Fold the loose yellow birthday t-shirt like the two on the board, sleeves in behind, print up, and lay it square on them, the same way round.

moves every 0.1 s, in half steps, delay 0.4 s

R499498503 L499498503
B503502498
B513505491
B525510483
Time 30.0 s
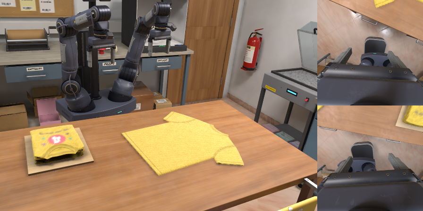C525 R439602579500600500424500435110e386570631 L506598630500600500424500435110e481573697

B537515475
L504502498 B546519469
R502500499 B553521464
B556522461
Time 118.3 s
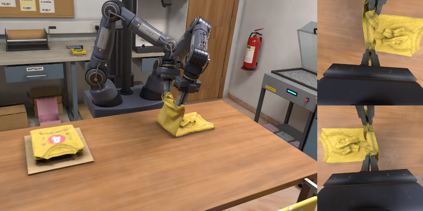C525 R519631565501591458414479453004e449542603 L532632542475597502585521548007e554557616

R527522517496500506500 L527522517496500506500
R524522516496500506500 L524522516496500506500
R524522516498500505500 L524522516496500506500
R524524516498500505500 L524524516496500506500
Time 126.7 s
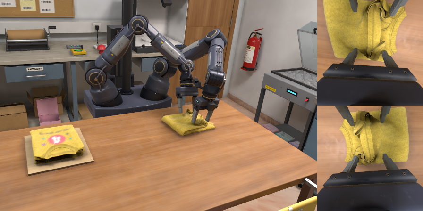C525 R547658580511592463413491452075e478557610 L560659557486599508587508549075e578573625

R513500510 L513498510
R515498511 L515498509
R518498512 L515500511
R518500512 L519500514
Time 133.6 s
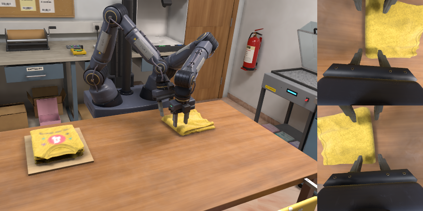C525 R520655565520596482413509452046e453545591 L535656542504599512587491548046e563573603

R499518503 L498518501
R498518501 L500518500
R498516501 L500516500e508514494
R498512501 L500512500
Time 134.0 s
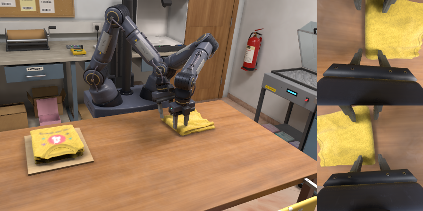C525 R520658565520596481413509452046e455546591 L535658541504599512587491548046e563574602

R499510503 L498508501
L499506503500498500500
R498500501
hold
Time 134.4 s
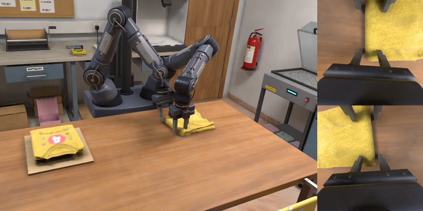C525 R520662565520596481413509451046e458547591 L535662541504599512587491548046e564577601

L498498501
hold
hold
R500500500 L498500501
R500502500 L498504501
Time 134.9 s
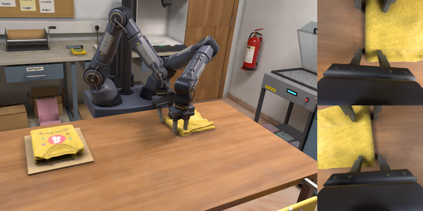C525 R520663565520596481413509451046e459548591 L535664541504599512587491549046e565577600

R500504500 L499506503
R498504501 L499504503
L499504503
R498502501
hold
R500502500 L499504503
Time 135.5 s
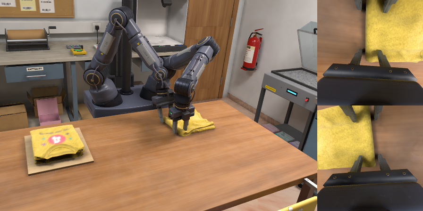C525 R521664565520596481413509451046e460548590 L535664541504599512587491549046e565578600

hold
R498504501501500502495 L499502503500500500495
R499502503 L501502502
R502502504500500500490 L502504504500500500490
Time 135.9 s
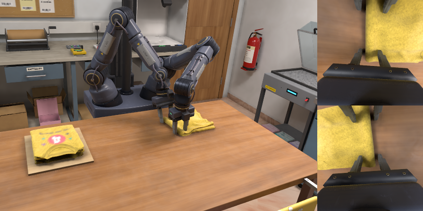C525 R521664565520596481413509451046e460548590 L535665541504599512587491549046e565578600

L502504506
R501504502498500501494 L502502504501500502494
R502502504 L502504504
R502504504499500503496 L502504504499500503493
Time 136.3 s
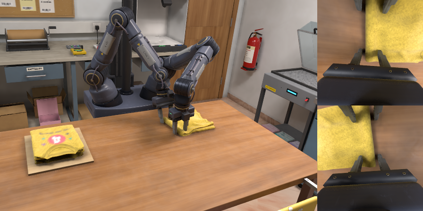C525 R521664565520596482413509452042e460548590 L535665541504599512587491549046e564578600

hold
R501504502500500500494 L500504504500502500496
R501502502 L502504504
R499504503501500502495 L502504504500500500494
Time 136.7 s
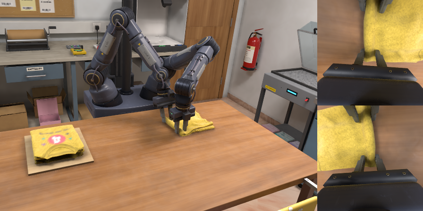C525 R522664565520596481413509451031e461548590 L536665542504599512587491549033e565578600

R502504504
R502504504500500500494 L502504504501500502494
R502502504 L502504504
R502504504498500501496 L504504505500500500495
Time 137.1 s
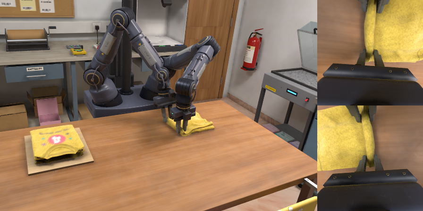C525 R522664565520596481413509451022e461549591 L537665542504599512587491548023e565577601

R502504504
R502502504500500500495 L502504506500500500496
R502502504 L504504505
R504504505 L504504505
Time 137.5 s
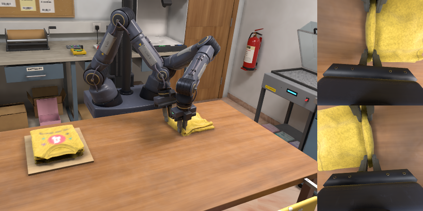C525 R523664566520596482413509452013e462549590 L537665542503599512587491549014e566577601

L504504505
R502502506 L504504505
hold
R502504504
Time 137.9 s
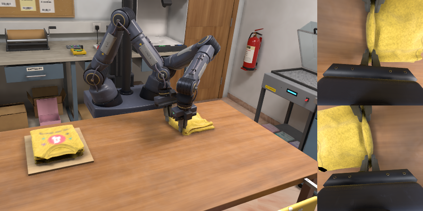C525 R523664566520596481413509452008e462549591 L538664543504599511587491549008e566577602

L502504504
hold
hold
hold
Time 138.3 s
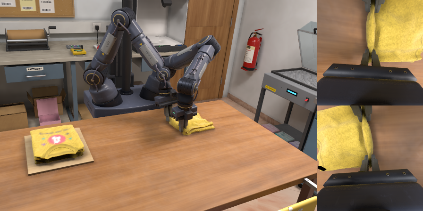C525 R524664566520596481413509452008e462549591 L538664543503599511587491549008e566577603

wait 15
R500498504 L502498504
R502490506 L504490505
R504484505 L504484505
R504480505 L504480505
R504478505 L504476505
R504476505 L504476505
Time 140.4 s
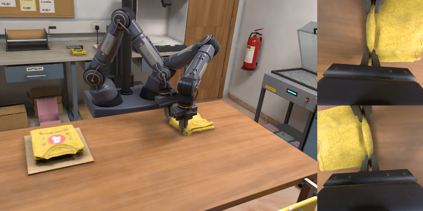C525 R524664566520596481413509452008e462549591 L539664543503599512587491549008e566577603

R505474507 L504474505
R505472507 L504472505
R507472506 L506470504
R507472506 L507470506
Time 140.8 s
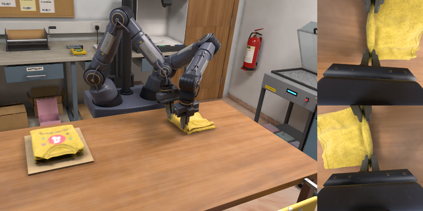C525 R526660567520596481413509451008e460548592 L540660544503599512587491549008e567575605

R507470506 L507470508
R507470508499500503500 L507470506
R509470507 L509470505
R509470507 L509470507501500502500
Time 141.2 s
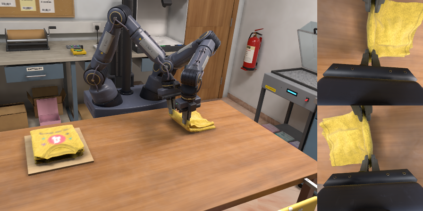C525 R527654568520596481413509452008e458546593 L541654545503599512587491549008e566572607

R509470505 L509470507499500503500
R509472507499500503500 L509470507
R510472509 L509472507
R510474509 L509472507499500503500
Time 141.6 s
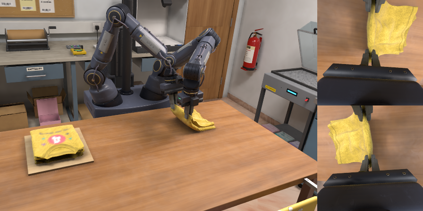C525 R529647569519596481413507452008e456546594 L544648546503599512587491549008e566570610

R507474508498500501500 L507474508
R507476506 L507476508
R507478506 L507478506
R507480506 L507482506498500501500
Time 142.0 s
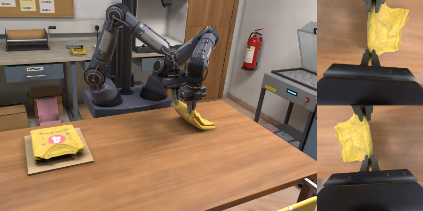C525 R532642571518596480413506451008e455545595 L546641547502599511587493549008e567567614

L504488505
R499496503
R498498501
hold
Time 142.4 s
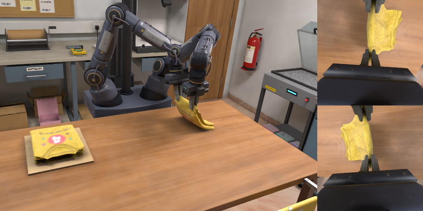C525 R534637572517596480413505451008e455545596 L548637548501599510587494549008e567566617

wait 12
R502492504 L502492504
R505486507 L506486504
R507484508 L507482506
R507482508499500503500 L507482508
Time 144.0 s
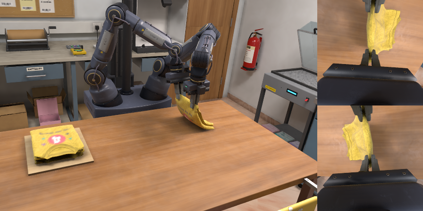C525 R534636572517596480413505451008e455545596 L549636549500600510587495549008e567565618

R509480507 L507480508
R507480508500500500500 L509480507
R507480508 L509478507
R507478508 L507478508
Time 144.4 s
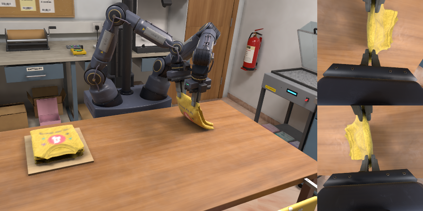C525 R536633573517596480413505451008e455545596 L550633550500600510587495549008e567564619

R509478507 L507476508
R509478505 L509476505
R509476505 L509476505
R505476507 L507476506
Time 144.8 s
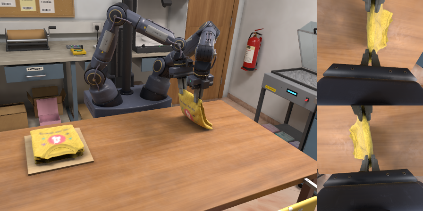C525 R538629574517596480413505451008e455545597 L552629551500600510587495549008e567563622

R505474507 L505476507
R504474505 L504476505
R504474505 L503474503
R502474504 L501472502
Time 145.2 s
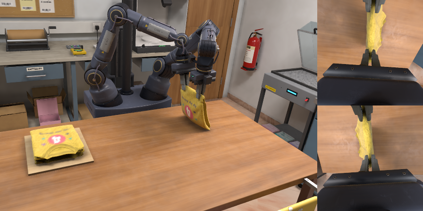C525 R541624575517596480413505451008e456545597 L555624552500600510587495549008e566562623

R501472502 L499472503
R498472501500498500500 L499472503
R496472500 L498472501502498499500
R495472498500496500500 L497472499500496500500
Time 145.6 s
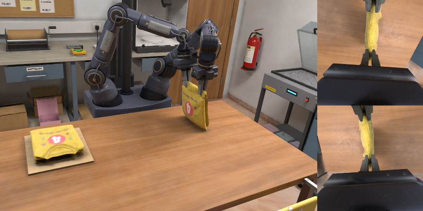C525 R542619576517596480413505451008e456545598 L556619553500600510587495549008e566560625

R494470496500494500500 L499470498500494500500
R491468495500492500500 L500468500500492500500
R491468493500490500500 L500470500500490500500
R491470493500488500500 L499470498500488500500
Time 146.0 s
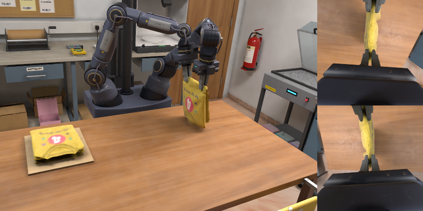C525 R542613576517596480413505450008e455545598 L556613553500599510586494550008e565560625

R490472491500486500500 L499472498500486500500
R489474489500486500500 L497474499500484500500
R487478490500486500500 L497478499501486497500
R487482488500484500500 L499482498499486498500
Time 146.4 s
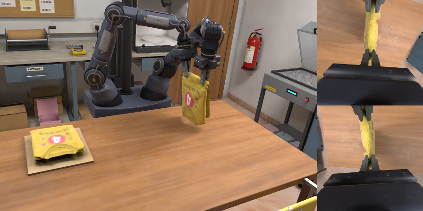C525 R541607575518597481417505445008e453544597 L557607553499600510583495555008e563559624

R487486484499484498500 L498486496500484500500
R486488482499482498500 L498488494500482500500
R482490477498480501500 L494490490500480500500
R478490472498478501500 L491490489497476499500
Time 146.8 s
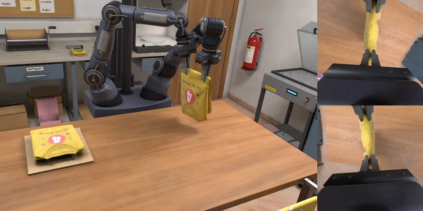C525 R539602572520597483424505436008e450543595 L557602552499599510577494564008e562558623

R476490467497474499500 L490490487497474499500
R472490464499472498500 L489488485497472499500
R473490461497472499500 L487490484497472499500
R474490459497472499500 L486492482497472499500
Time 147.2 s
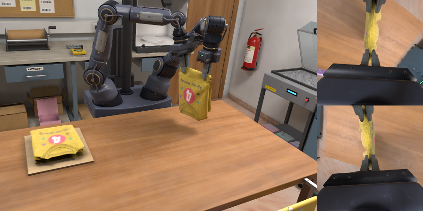C525 R536600568522596485433504426008e447543592 L557600550497599510567495574008e561559621

R474492457498470501500 L484494483497472499500
R471494456498470501500 L484494481497470499500e495506483
R473494455496470500500 L481492480496470500500e495506483
R474494457496472500500 L482494482496472500500
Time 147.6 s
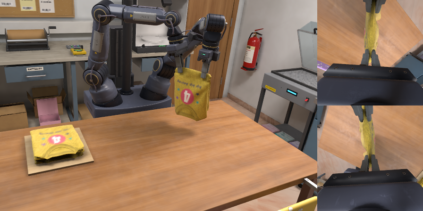C525 R531598559526596489450503414008e441543588 L555598546496600507550496586007e559558619

R474494459497474499500 L481496484497474499500
R476496458497474499500 L481496484497474499500
R479496459496476500500 L480496482496476500500
R480498463496478500500 L482498483496478500500
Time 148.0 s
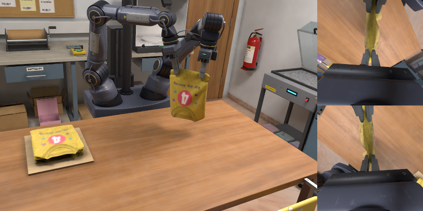C525 R526597549528596493470502405008e437543583 L551597542495600504530498595007e557559616

R480498467496478502500 L481500486496478500500
R481498469496480502500 L482500488496480502500
R483498468496482500500 L482498488496482502500
R483500470497482499500 L482498488497482499500
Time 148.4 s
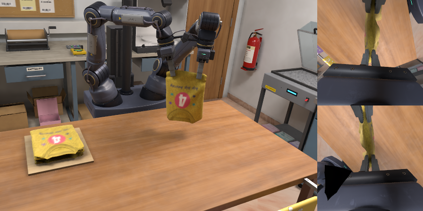C525 R521596540529596496488499401008e435544579 L548596538495600500512500599007e555559613

R483498470497482499500 L482498488497482499500
R483498470496482500500 L481498486496482500500
R484498472496484502500 L482498488496484500500
R485498474496484502500 L482498488496484500500
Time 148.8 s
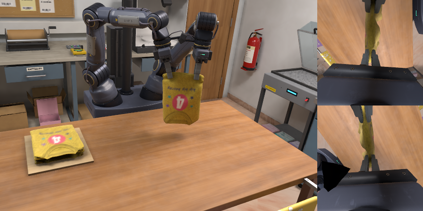C525 R517596533529596498503497400007e434546576 L544597535495600497497503600007e553559612

R486500476496484500500 L482498488496484502500
R486498476496486500500 L483498490496486502500
R486498476496486502500 L483498490496486500500
R488498477496488502500 L485500489496488500500
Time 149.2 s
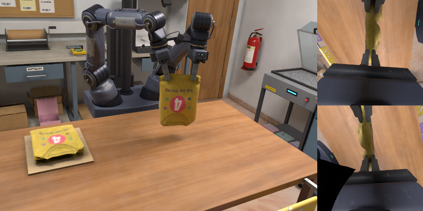C525 R514596526529596500515495401007e434547573 L540597532496600494485505599007e551559610

R489500479497488499500 L485500489496488500500
R488498481497488499500 L485498491496488502500
R488498481496490500500 L484498492498490501500
R489498483496490500500 L485498491497490499500
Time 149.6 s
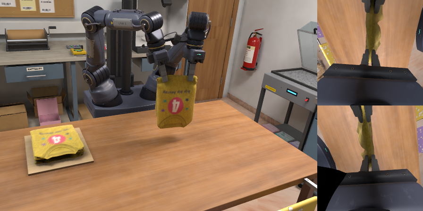C525 R511596520528596500526492404007e434548570 L537596529496600491474508596007e549559609

R489498483496490502500 L486498493497490499500
R489498485498490501500 L487498495496490502500
R493498488498492501500 L489498494496492502500
R493498488498494501500 L489498494497494499500
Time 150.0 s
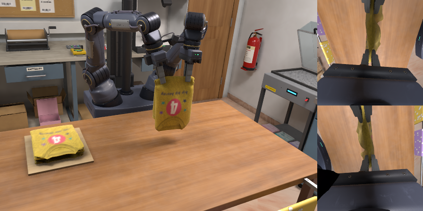C525 R509596516529596500534490406007e434550568 L534597526497599489467510594007e548559608

R495500493498496501500
L496500502500498500500
hold
hold
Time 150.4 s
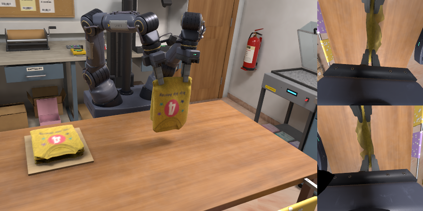C525 R507596512528596500540489409007e434551566 L531596524497599486460512591007e546558607

L501498502
hold
hold
R500498504
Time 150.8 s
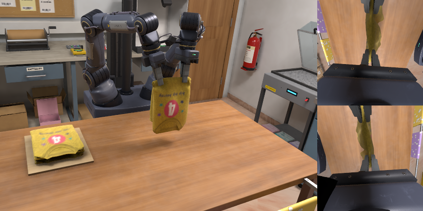C525 R507596511528596500541488409007e434551565 L531597524498599486459512591007e545558607

hold
hold
hold
hold
hold
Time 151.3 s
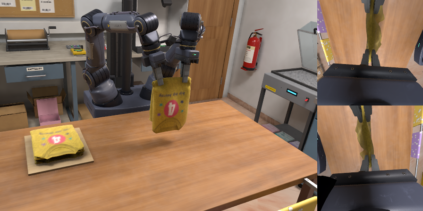C525 R507596512528596500541488409007e434551565 L531597524498599486459512591007e545559606

hold
hold
hold
hold
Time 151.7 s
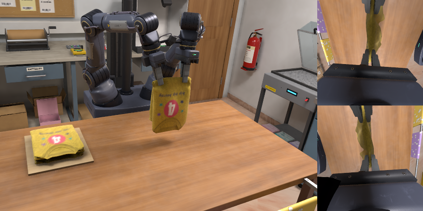C525 R507596512528596500541488409007e434551565 L531597524498599486459512591007e545559606

hold
hold
hold
hold
hold
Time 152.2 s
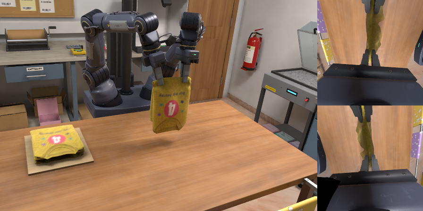C525 R507596512528596500541488409007e434551565 L531597524498599486459512591007e545559606

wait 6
B500498500
B498491500
R498498501 B496482500
B495473500
B494465500
B492457500
